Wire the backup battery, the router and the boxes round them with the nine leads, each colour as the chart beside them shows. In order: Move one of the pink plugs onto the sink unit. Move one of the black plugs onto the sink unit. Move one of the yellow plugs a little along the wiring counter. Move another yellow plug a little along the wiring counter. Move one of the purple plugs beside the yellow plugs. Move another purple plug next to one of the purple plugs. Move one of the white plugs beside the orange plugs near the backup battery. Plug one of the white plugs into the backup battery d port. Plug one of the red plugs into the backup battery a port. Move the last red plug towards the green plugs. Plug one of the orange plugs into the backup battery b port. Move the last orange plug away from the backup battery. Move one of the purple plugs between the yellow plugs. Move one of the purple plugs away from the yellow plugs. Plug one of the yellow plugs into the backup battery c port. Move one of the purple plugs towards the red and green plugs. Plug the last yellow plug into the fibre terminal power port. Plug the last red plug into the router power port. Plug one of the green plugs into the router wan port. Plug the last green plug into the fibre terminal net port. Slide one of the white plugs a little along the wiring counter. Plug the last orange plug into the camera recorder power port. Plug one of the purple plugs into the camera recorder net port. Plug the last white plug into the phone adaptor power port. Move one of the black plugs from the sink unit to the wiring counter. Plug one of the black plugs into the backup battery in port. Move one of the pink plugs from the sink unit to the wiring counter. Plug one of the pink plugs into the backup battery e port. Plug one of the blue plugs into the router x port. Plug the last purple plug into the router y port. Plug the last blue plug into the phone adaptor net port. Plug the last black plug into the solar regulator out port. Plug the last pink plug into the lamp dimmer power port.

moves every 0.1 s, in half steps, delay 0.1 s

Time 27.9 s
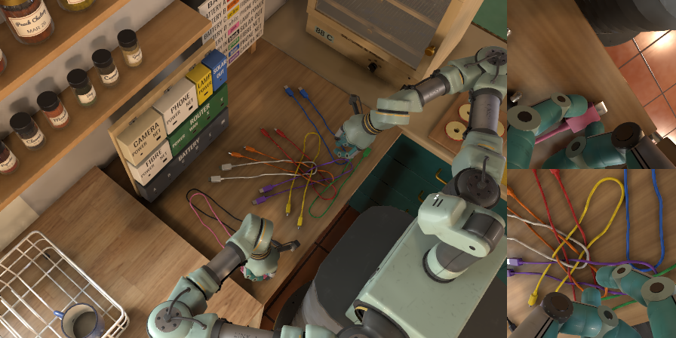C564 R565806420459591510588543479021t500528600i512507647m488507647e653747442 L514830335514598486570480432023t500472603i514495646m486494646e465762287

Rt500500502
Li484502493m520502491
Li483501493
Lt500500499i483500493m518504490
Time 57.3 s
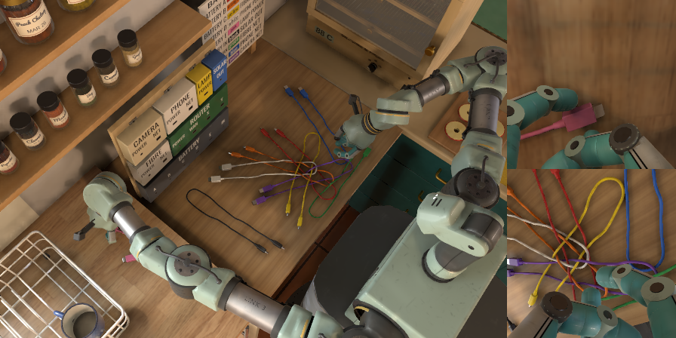C564 R565806420459591510588543479021t500528602i512507647m488507647e653747442 L408818363479598502403479514038t500472601i525490645m478488643e473753314

Rt500500499 Li497501502m501500501
Rt500500498 Lt500500501i492503502
Lt500500502i492503502
Li491503501
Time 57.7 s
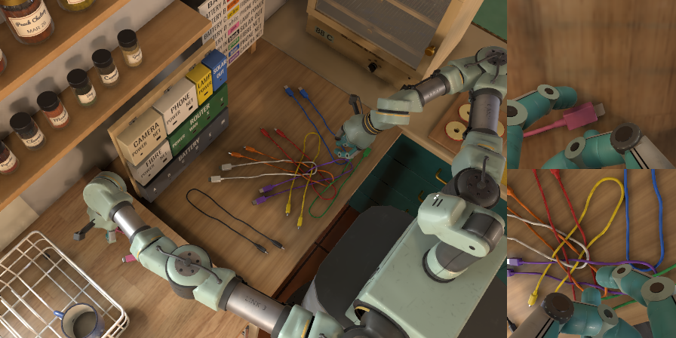C564 R565806420459590510588543479021t500528601i512507647m488507647e653747442 L408817363479598502403479514035t500472601i522493647m478488644e473753314

Li492502500
Rt500500501 Li494500499
Rt500500502 Li499498498
Li507494499
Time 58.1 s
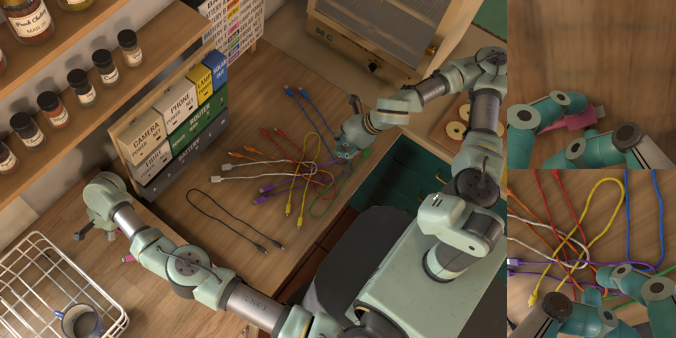C564 R565806420459591510588542479021t500528601i512507647m488507647e653747442 L408818363479598502403479514030t500472602i515495646m478488644e473753314

L509492495i507495499
L516480494i508496499
Rt500500499 L525462492500504500500i511496501m500501501
Rt500500498 L536450493501508502500i503498501
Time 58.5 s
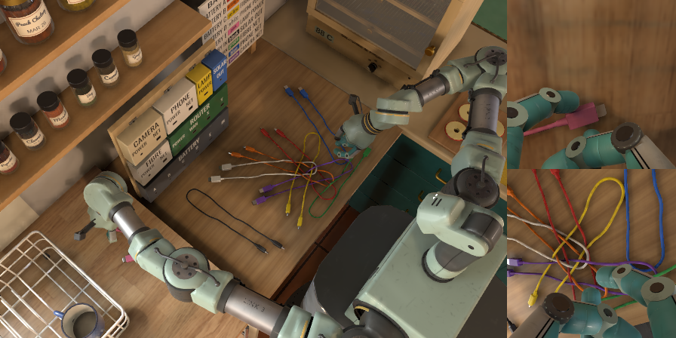C564 R565806420459591510588542479021t500528602i512507647m488507647e654747442 L409816363479598502403479515036t500472602i523491645m479488644e471752310

L543452492501518502500i498499502m501500502
L549460493501526502500i494500501
L553476495501538502500
Rt500500501 L553486497503544503500i497500500m501500501
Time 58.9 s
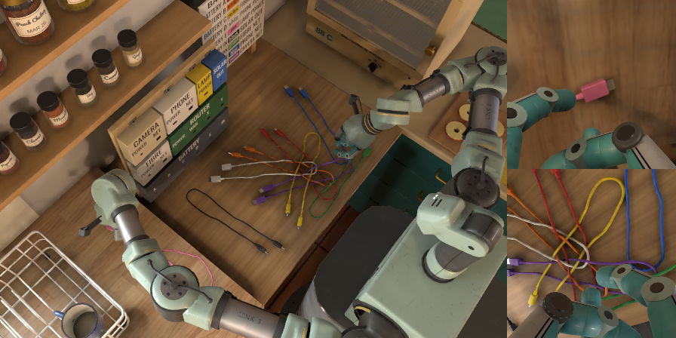C564 R565806420459590510588543479021t500528600i512507647m488507647e654747442 L416809363478597506406478526035t500472602i521489647m479488646e466747299

Rt500500502 L553494498503550503500
L551494499504552505500
L553494498504552505500
L554496499504552505500
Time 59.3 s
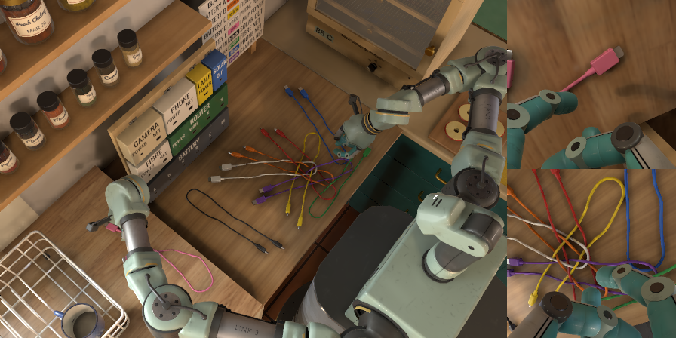C564 R565806420459591510588542479021t500528603i512507647m488507647e653747442 L424809363478597513418475551034t500472602i520489647m480488647e464747290

Rt500500499 L554496499503552503500
Rt500500498 L552498500503552503500
L551498499504552502500
L552498500504552502500
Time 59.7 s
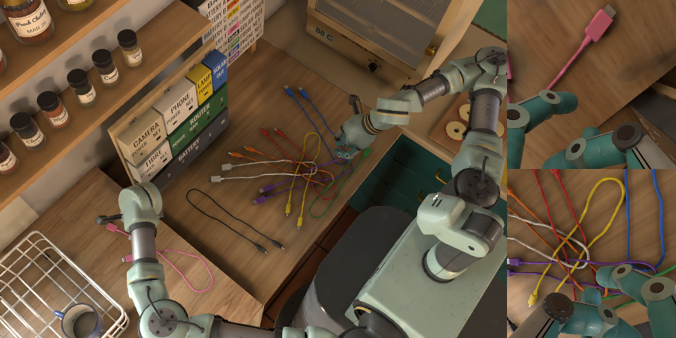C564 R565806420459591510588542479021t500528601i512507647m488507647e653747442 L433809364481596520436472572034t500472603i520489647m480488647e463747284

L551498499506550500500
Rt500500501 L552498500507552502500
Rt500500502 L553498498506550500500
L553498498507552502500
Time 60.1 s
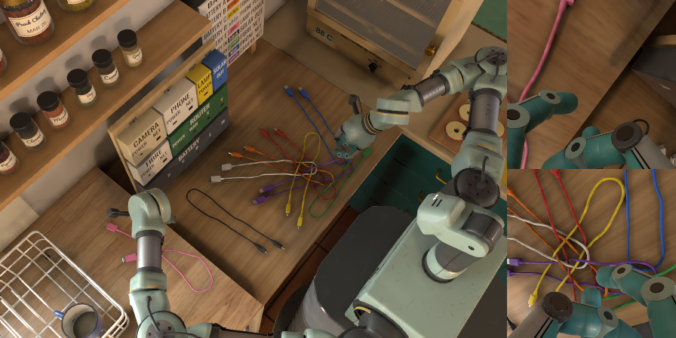C564 R565806420459591510588542479021t500528601i512507647m488507647e653747442 L441809364486595528459469586034t500472602i520489647m480488647e463748279

L553498498506552500500
L551498499506552500500
Rt500500499 L551498499506552500500
Rt500500498 L551498499506552500500
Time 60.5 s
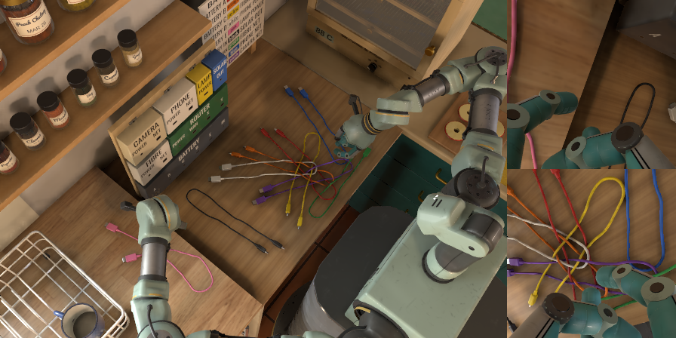C564 R565806420459591510588542479021t500528602i512507647m488507647e653747442 L450809365495594533485466593033t500472603i520489647m480488647e462748275

L550500497506552500500
L551500499504552499500
L551500499506552498500
Rt500500501 L551500499506552498500
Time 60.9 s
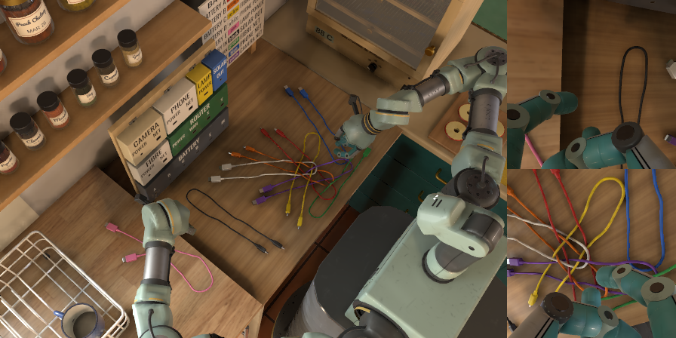C564 R565806420459591510588542479021t500528600i512507647m488507647e653747442 L458809365505593536512464592034t500472602i520489647m480488647e462749274

Rt500500502 L550502497506550498500
L550502497506550498500
L550502497506552498500
L551500499506552498500
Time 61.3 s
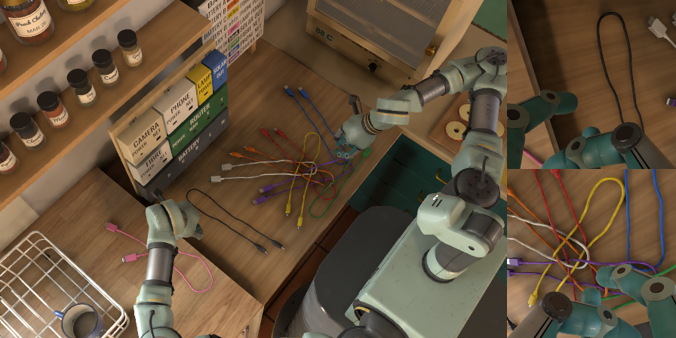C564 R565806420459591510588542479021t500528603i512507647m488507647e653747442 L466810365516592536537461584034t500472602i520489647m480488647e462751273

Rt500500499 L551500499505552496500
Rt500499498 L551502499505552496500
L550502500503552495500
Rt500500499 L548504499505552496500
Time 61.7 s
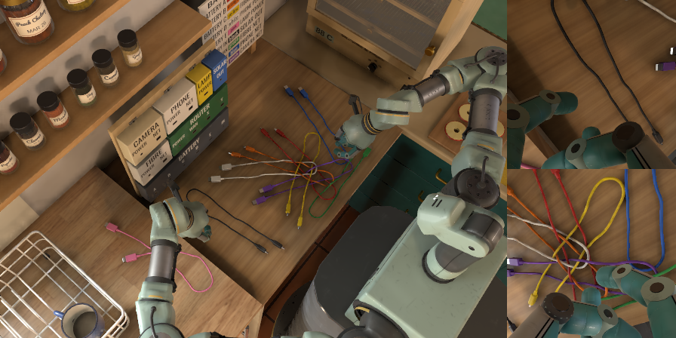C564 R565806420459591510588542479021t500528601i512507647m488507647e653747442 L474810365527591532559458569034t500472602i520489647m480488647e462751276

L548504499503552495500
Rt500500501 L550504497503552495500
Rt500500501 L550504497503552495500
Rt500500502 L548504499503550495500
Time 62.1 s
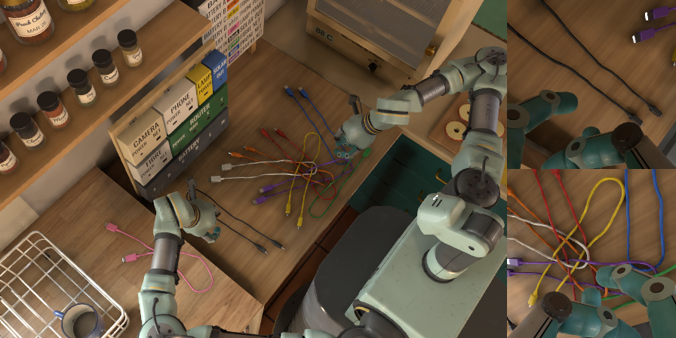C564 R565806420459591510588542479021t500528601i512507647m488507647e653747442 L482811365538589524575455549034t500472602i520489647m480488647e463752280

L548504499503552495500
L548504499503550495500
Rt500500498 L548506499502552496500
L548506499500552494500
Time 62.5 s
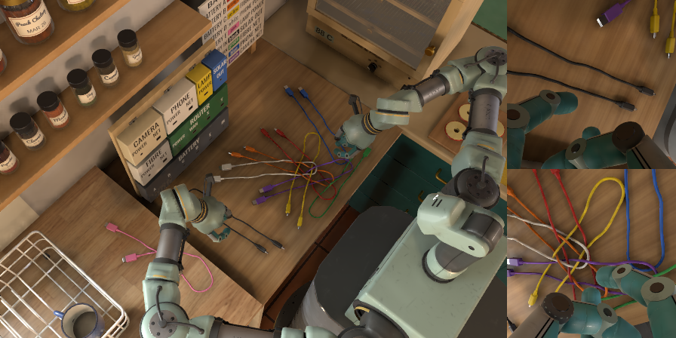C564 R565806420459591510588542479021t500528602i512507647m488507647e653747442 L490812365546588514584452525034t500472603i520489647m480488647e464752286

L550506500500552494500
L548508501500552494500
L547510500500552494500
Rt500500501 L547510497500552494500
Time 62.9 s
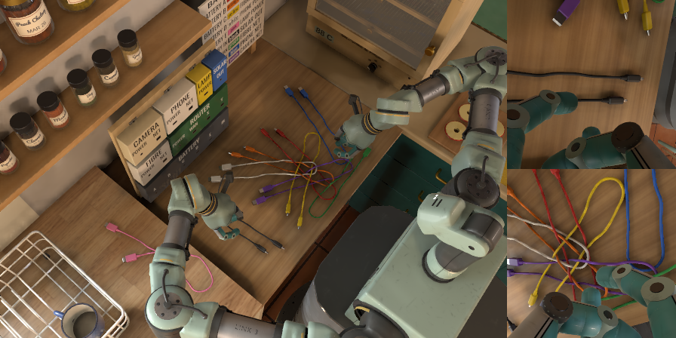C564 R565806420459591510588542479021t500528600i512507647m488507647e653747442 L498814365550587500587450500034t500472602i520489647m480488647e465752295

L547510497499550493500
Rt500500502 L547512497498550494500
L546516498498550494500
L543518498499552496500
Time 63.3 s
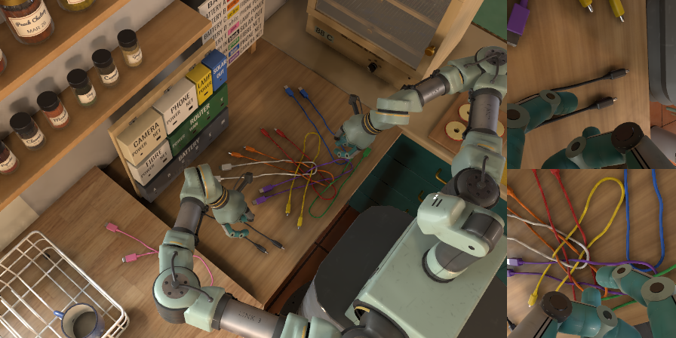C564 R565806420459591510588542479021t500528602i512507647m488507647e653747442 L505816364551585485581447477033t500472603i520489647m480488647e468752305

Rt500500499 L540522498499550496500
Rt500500498 L534524497499548496500
L526522497499538496500
L517518496497528497500
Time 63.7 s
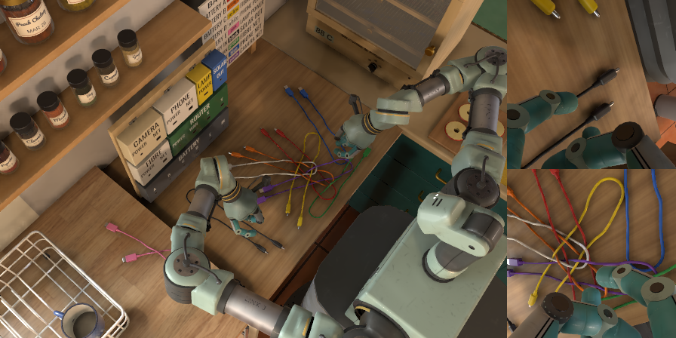C564 R565806420459591510588542478021t500528601i512507647m488507647e653747442 L511820364547583471571445457034t500472602i520489647m480488647e472752314

L509510495499516498500
Rt500500501
hold
Rt500500502
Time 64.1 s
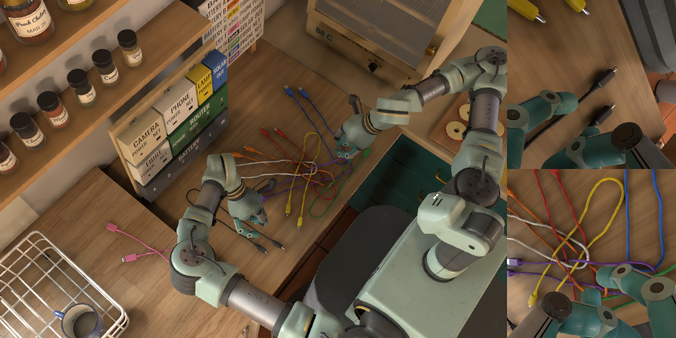C564 R565806420459591510588542479021t500528601i512507647m488507647e653747442 L512822364545583467567444452034t500472602i520489647m480488647e474753316

Rt500500501
hold
Rt500500499 Li492504500m508505500
Rt500500498
